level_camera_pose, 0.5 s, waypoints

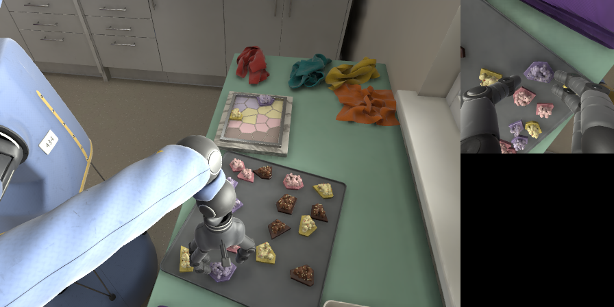R -43 775 370, 0 100 0, -99 0 -14, 62, tips 0 -43 177, 15 41 178, -15 41 178. Base. Camera 835, -2 73 69, 100 3 0
R489694343500600500401500486062t500500500i500500500m500500500 B500500500

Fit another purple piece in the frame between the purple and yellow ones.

R489699343500600500401500486060t500502500i500498500m500498500
